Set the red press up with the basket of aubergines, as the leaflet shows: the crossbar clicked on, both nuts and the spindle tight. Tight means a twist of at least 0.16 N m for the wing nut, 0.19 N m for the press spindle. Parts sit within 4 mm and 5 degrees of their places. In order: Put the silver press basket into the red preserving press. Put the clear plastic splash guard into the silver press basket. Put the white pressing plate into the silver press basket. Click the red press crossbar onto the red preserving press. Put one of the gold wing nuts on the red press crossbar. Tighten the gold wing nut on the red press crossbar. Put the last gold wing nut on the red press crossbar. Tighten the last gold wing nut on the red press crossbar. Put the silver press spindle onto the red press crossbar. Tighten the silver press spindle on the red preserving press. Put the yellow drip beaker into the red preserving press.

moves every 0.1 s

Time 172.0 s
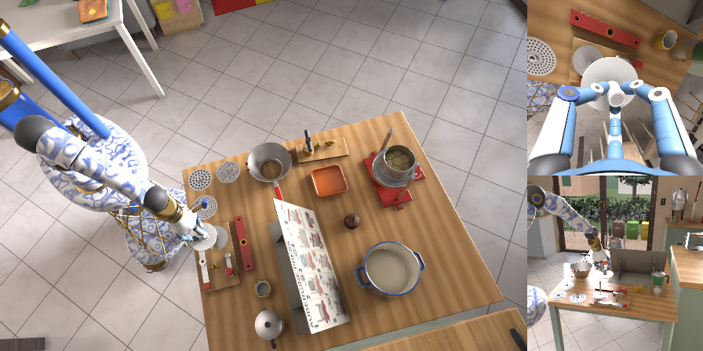C564 R418762319528595484499483401020t500483645i514509645m483510645e340656359

B478536479
B478537478
B477539477
B475541476
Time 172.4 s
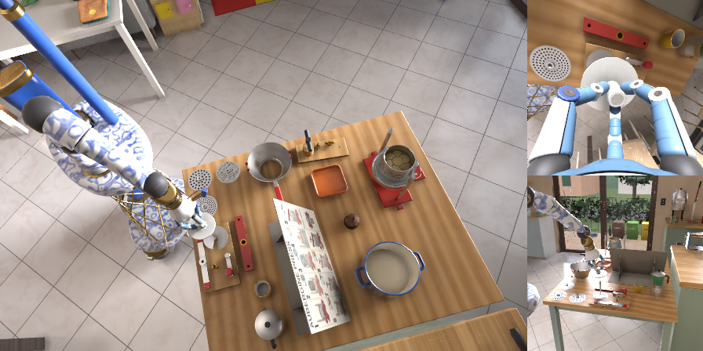C564 R415762330527595482491483402020t500483645i514509645m483510645e341656374

B475541476
B475541476
B475541475
B475541475
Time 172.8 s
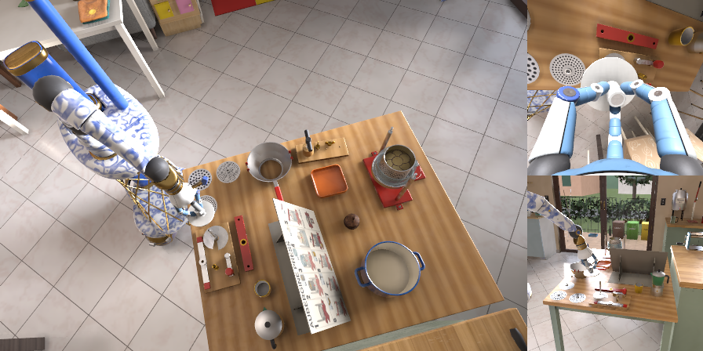C564 R413762342525595480484483403020t500483645i514509645m483510645e342656391

Ri475485483m529479477 B475540476
B476539477
B477538478
B478536479
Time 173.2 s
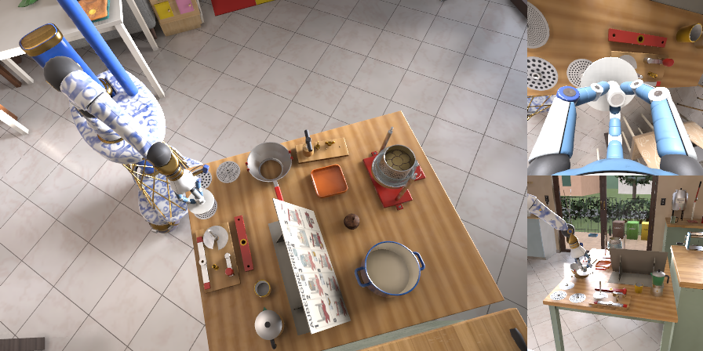C564 R412762353524594478478483404020t500482645i514509645m483509645e345656407

B479534480
B481531481
B483528483
B485525485
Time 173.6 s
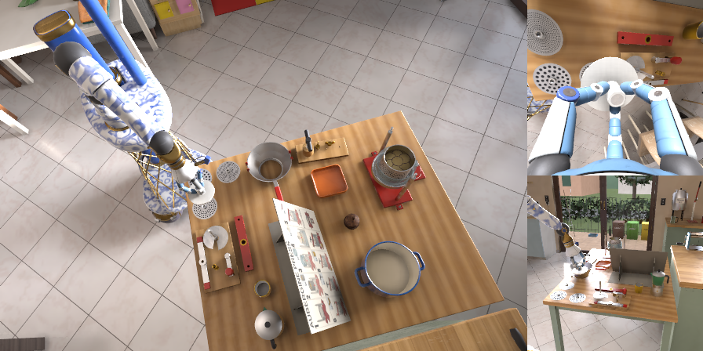C564 R412762362523595477472483405020t500482645i514509645m483509645e348656420

B486522487
B488519489
B490515491
Rt499524486i476485484 B493511493
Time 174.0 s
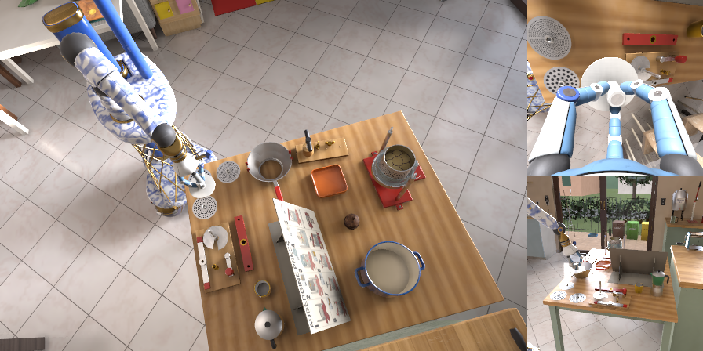C564 R412762368522594476469483406020t500482645i514509645m483509645e350656427

B495507495
B498504498
B501504500
B504508500
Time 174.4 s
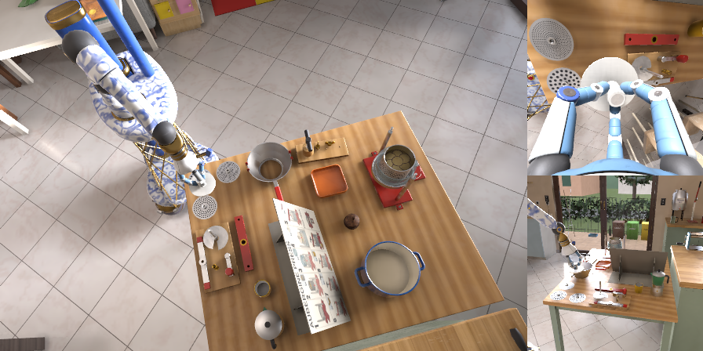C564 R412762369522594476468483407020t500483645i514509645m483509645e351656429

B508515500
B512523500
B515531500
B518538500
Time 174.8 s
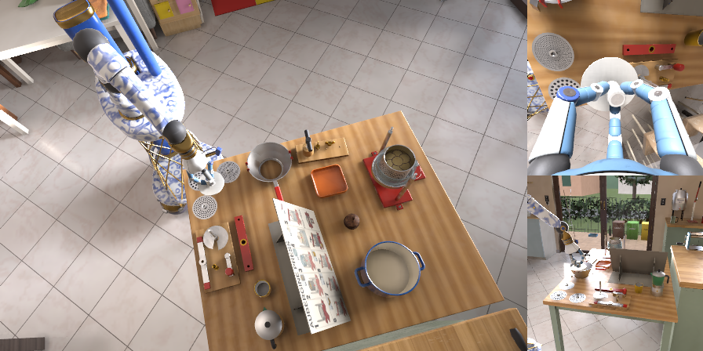C564 R422762370522594476468483407020t500483645i514509645m483509645e361656430

B521543500
B525549500
B527554500
B528558500
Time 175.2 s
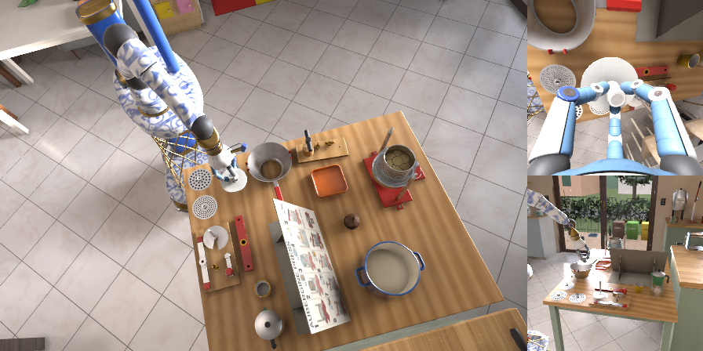C564 R445762373522595476468483407020t500483645i514509645m483509645e383656433

Rt499524486i477486485m530479476 B530561499
B531562499
B532564500
B532565500
